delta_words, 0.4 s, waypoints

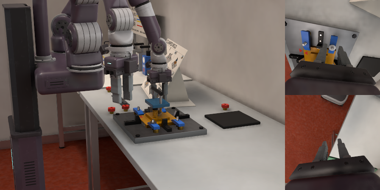R -63 341 1270, 0 100 0, 67 0 75, 34. L 66 504 1853, 1 100 0, 95 -1 31, 36. Base. Camera 592, 0 26 97, 100 1 0

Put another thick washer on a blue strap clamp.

R left 1 away 1 tipaway 0 open 1 L left 78 up 4 away 131 cw 1 open 8 B500500500
